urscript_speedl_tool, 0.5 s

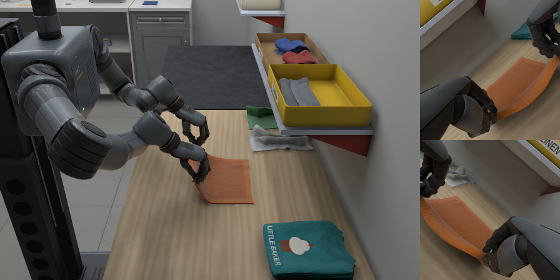R -42 687 943, 8 100 1, 99 -8 14, 0, tips 16 45 121, 24 58 125, 6 57 125, -13 51 121. L -46 686 1131, 7 100 -2, -99 7 14, 0, tips 17 -44 121, 24 -58 125, 6 -56 124, -13 -51 121. Base. Camera 782, 0 51 86, 100 0 0

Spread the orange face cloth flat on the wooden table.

speedl(in_tool([0.009, -0.074, 0.087, 0.08, 0.00, 0.00]), a=5) # right
rq_move(255) # right
set_thumb([0.000, 0.000, 0.000]) # right
set_index([0.000, 0.000, 0.000]) # right
set_middle([0.000, 0.000, 0.000]) # right
set_ring([0.000, 0.000, 0.000]) # right
speedl(in_tool([0.009, 0.073, 0.088, -0.09, -0.01, 0.00]), a=5) # left
rq_move(255) # left
set_thumb([0.000, 0.000, 0.000]) # left
set_index([0.000, 0.000, 0.000]) # left
set_middle([0.000, 0.000, 0.000]) # left
set_ring([0.000, 0.002, 0.000]) # left
set_base([0.000, 0.000, 0.000])
